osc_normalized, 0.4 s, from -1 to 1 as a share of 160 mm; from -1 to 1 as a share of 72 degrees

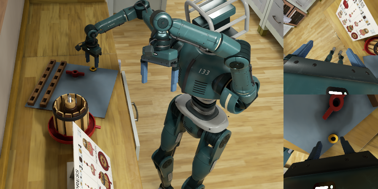R 229 -626 990, 0 0 -100, 16 -99 0, 60. L 458 125 1473, 18 30 -94, 20 -94 -26, 110. Base. Camera 1128 751 2239, -51 -54 -67, -76 64 7

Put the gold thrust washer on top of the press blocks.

[-0.057, -0.045, -0.024, 0.000, 0.000, 0.000, -0.10, 0.000, 0.000, 0.000, 0.000, 0.000, 0.000, -1.00, 0.000, 0.000, 0.000]
